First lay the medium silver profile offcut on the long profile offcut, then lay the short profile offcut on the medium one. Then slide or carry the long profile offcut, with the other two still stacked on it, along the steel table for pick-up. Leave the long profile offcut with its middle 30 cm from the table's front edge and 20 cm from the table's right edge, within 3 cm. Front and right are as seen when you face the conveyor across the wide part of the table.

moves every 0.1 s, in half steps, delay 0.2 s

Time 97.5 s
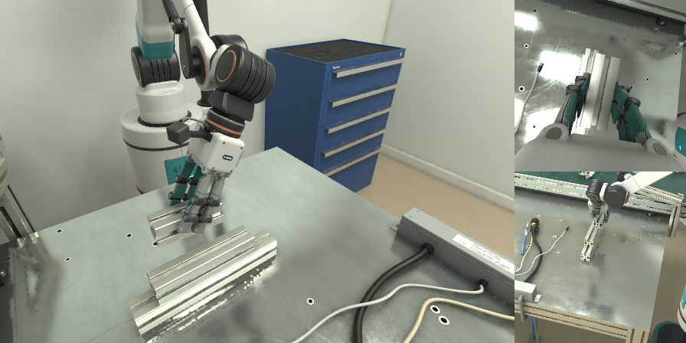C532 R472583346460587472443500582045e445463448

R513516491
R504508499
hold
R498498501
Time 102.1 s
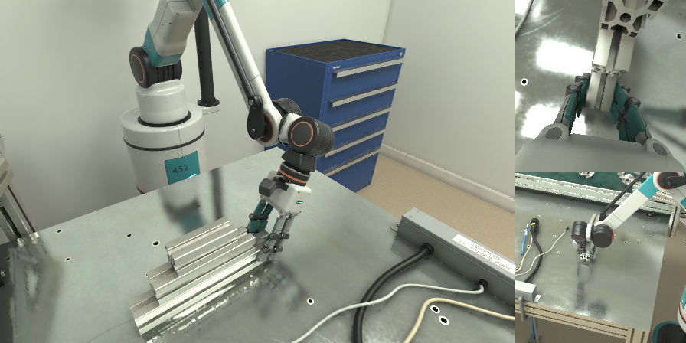C532 R503616361461587471441500580045e471482438

R503500549500498500500
R502500559500496500500
R506500571500494500500
R506500579500494500500
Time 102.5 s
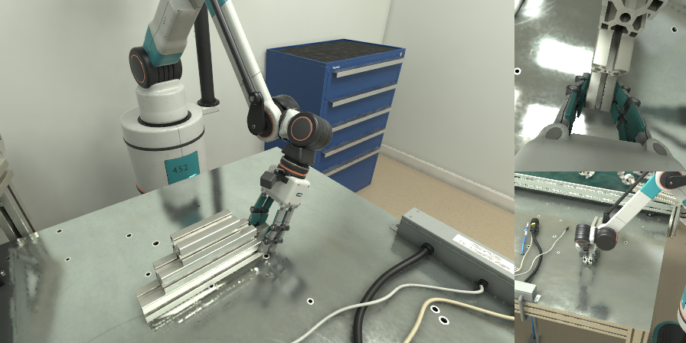C532 R504616368461587471439500579045e472480441

R507500583500494500500
R505500584500492500500
R506500586500492500500
R508500585502492499500
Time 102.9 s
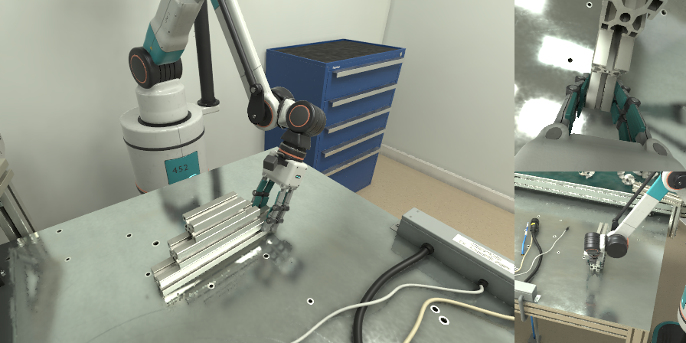C532 R505616385463587468435500576045e473476449

R507500583502492499500
R507500583502492499500
R506500581502494499500
R505500577502494499500
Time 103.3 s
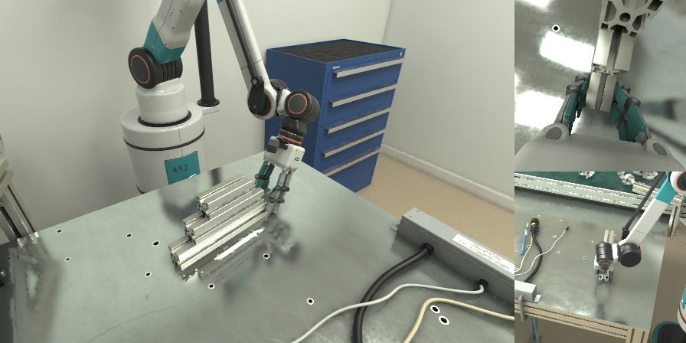C532 R507616403465587466430500571045e475473458

R504500568502494499500
R504500558502494499500
R503500547
R502500538
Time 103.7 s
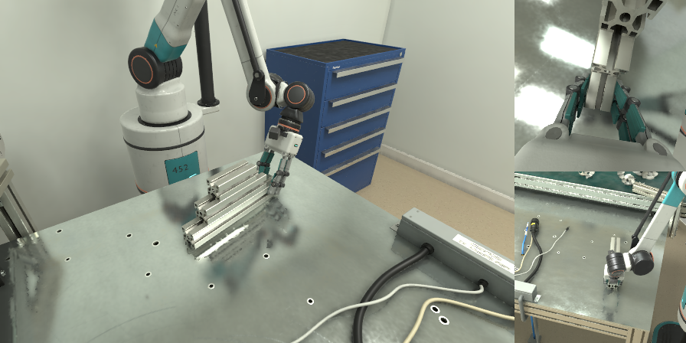C532 R508616418467587464427500568045e476470467

R498500526
R499500516502500499540
R499500508502500499540
R499500506502500499540
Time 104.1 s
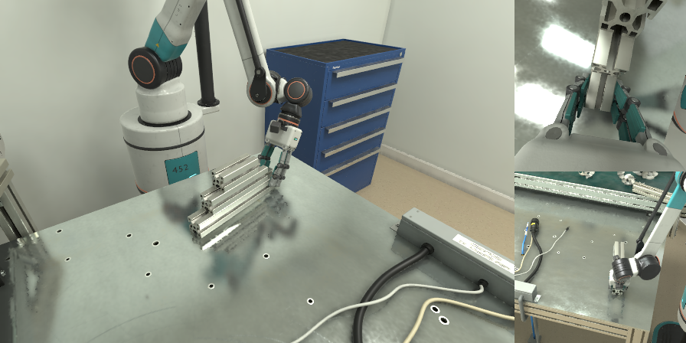C532 R509616428467587463425500566045e477470471

R498498501502500499530
hold
hold
hold
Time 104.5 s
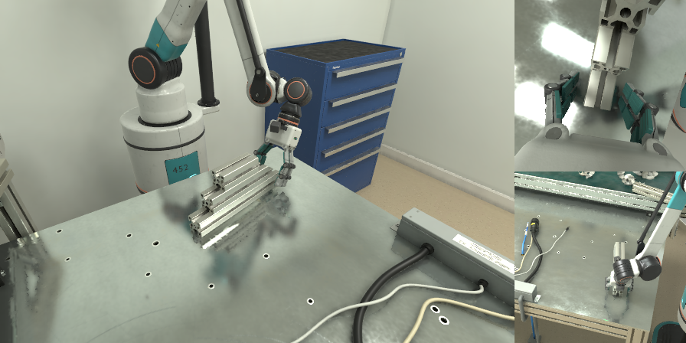C532 R509616429468587464425500566085e477470471

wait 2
R501488504
R504476509
R511460516
R518444522
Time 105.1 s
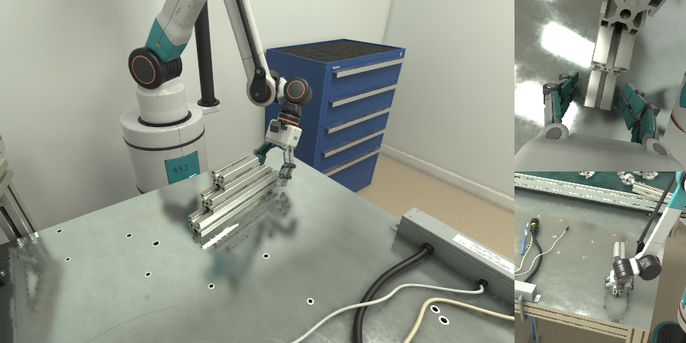C532 R510616429468588464425500566086e476469472

R523426530
R527416535
R527422532
R523432526
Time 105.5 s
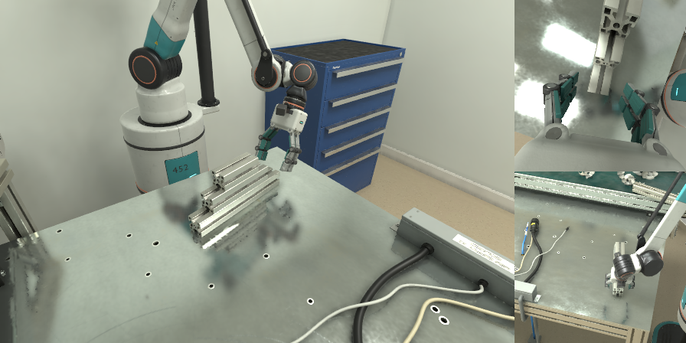C532 R513606433468588464425500566086e468463478

R516446520
R510460515
R507476510
R502488506
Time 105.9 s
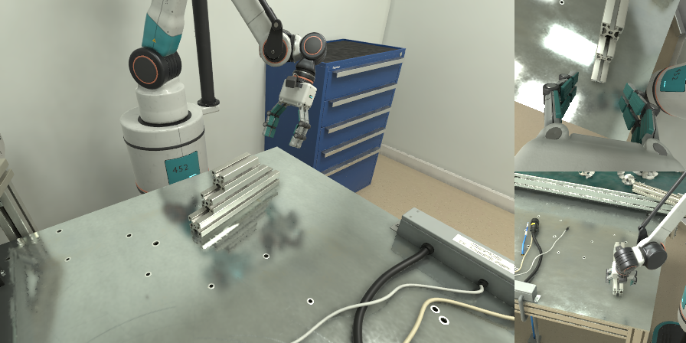C532 R519589440468588464425500566086e458457483

R498494501
hold
hold
hold
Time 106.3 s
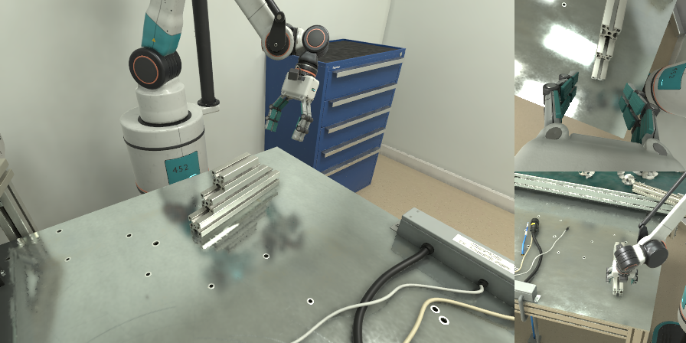C532 R521586442468588464425500566086e456456484

hold
hold
hold
hold
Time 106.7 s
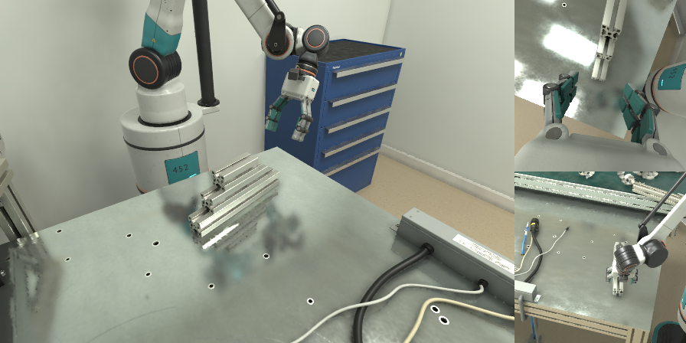C532 R521586441468588464425500566086e456456484

hold
hold
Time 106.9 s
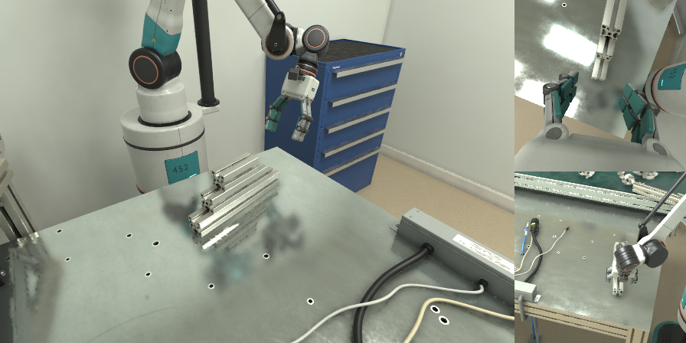C532 R521586441468588464425500566086e456456484

hold
hold
hold
hold
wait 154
done
